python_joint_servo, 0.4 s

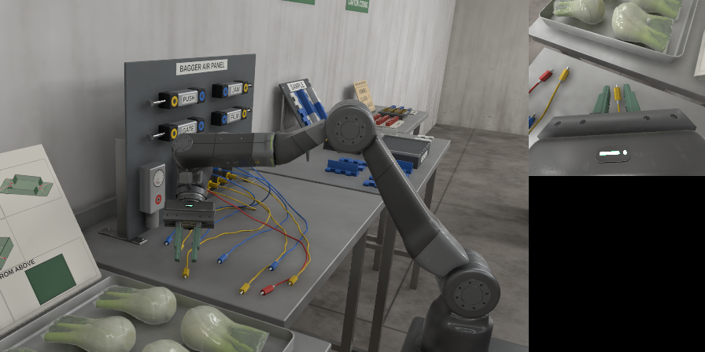R joints -16 48 48 44 93 -102, 611 275 44, -33 62 -71, 88 47 0, 24. Torso joints 295. Base. Camera 52 1123 538, 40 -87 -29, -90 -43 6
arm.servo_j([-0.288, 0.845, 0.837, 0.766, 1.631, -1.787])
arm.gripper.move(0.024)
torso.move(0.295)
base.move(0.000, 0.000, 0.000)

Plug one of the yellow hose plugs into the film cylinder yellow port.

arm.servo_j([-0.288, 0.860, 0.839, 0.762, 1.631, -1.811])
